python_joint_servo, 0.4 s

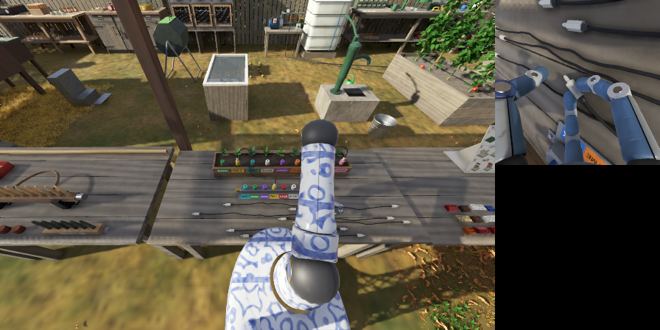R joints 7 57 -12 118 -74 32 -12, 359 -272 19, -21 -62 -76, 25 71 -65, 35, tips 0 -52 147, 12 -1 142, -11 -6 140. Torso joints 588. Base. Head 0 51. Camera 16 151 826, 63 0 -78, 0 -100 0
arm.servo_j([0.125, 0.991, -0.213, 2.060, -1.300, 0.555, -0.215])
arm.gripper.move(0.035)
arm.move_thumb(0.000, -0.052, 0.147)
arm.move_index(0.012, -0.001, 0.142)
arm.move_middle(-0.011, -0.006, 0.140)
torso.move(0.588)
base.move(0.000, 0.000, 0.000)
head.move(-0.005, 0.893)

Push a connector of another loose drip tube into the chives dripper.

arm.servo_j([0.125, 0.991, -0.213, 2.060, -1.301, 0.555, -0.215])
arm.move_thumb(0.000, -0.040, 0.146)
arm.move_index(0.015, 0.009, 0.146)
arm.move_middle(-0.016, 0.009, 0.147)
head.move(-0.004, 0.893)
